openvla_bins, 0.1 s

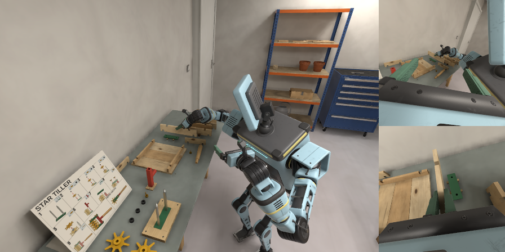R -92 15 1603, -72 44 53, 32 -46 83, 13. L 173 90 914, -33 -39 86, 94 -14 29, 110. Base. Camera 927, -1 -88 -48

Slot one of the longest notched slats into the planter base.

118 136 114 128 128 128 0 128 128 128 128 128 128 255 128 128 128
